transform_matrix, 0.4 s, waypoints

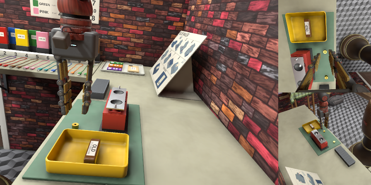R 615 36 73, 0 1 -100, -93 -36 0, 32. Camera 884 -328 286, -27 90 -35, 94 33 12
matrix: 0.358 -0.934 -0.002 0.615 -0.934 -0.358 0.006 0.036 -0.007 0.000 -1.000 0.073; gripper: 0.032

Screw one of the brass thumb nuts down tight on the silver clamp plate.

matrix: 0.358 -0.934 -0.002 0.614 -0.934 -0.358 0.004 0.035 -0.004 0.001 -1.000 0.037
